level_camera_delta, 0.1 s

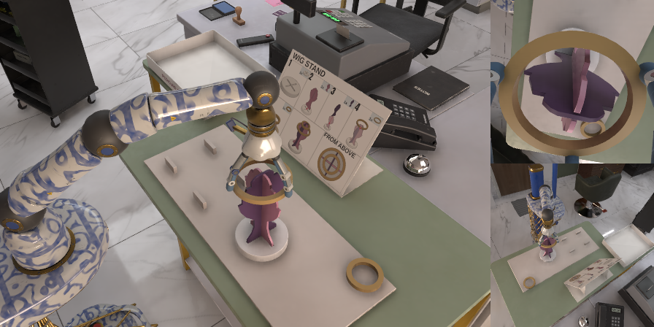R 25 780 736, 1 100 -1, 94 -1 34, 142, tips 0 -81 147, 69 39 147, -67 38 147. Base. Camera 1045, -1 71 71, 100 2 0

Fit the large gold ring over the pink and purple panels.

R500513499500500500485t499517504i481488505m521485504 B500500500
